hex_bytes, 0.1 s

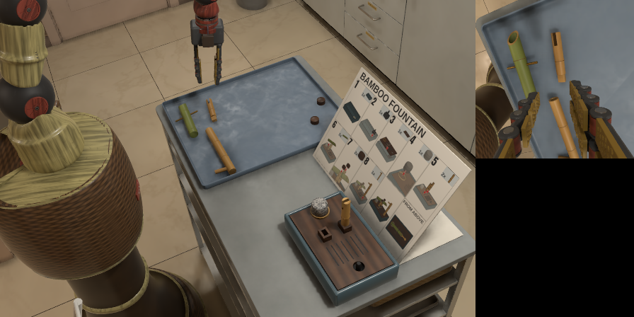R -202 961 1278, -13 99 -5, 98 14 11, 38. Base. Camera 1135, -8 72 69, 99 12 0

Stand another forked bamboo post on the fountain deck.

8538009127997DA7C1B6A800800800
